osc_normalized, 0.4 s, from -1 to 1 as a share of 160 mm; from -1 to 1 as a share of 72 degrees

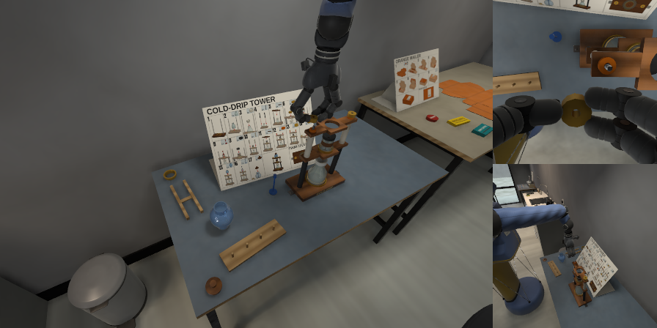R 700 -330 391, -1 0 -100, 24 -97 -1, 19, tips 0 -23 158, 15 18 160, -15 20 160. Base. Head -10 43. Camera 138 -22 775, 72 -13 -69, -18 -98 0

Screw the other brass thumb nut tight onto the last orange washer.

[0.136, -0.197, -0.120, 0.003, 0.002, 0.221, 0.94, 0.000, 0.000, 0.000, 0.000, 0.000, 0.000, 0.000, 0.000, 0.000, 0.000, 0.000, 0.000, 0.000, 0.000]
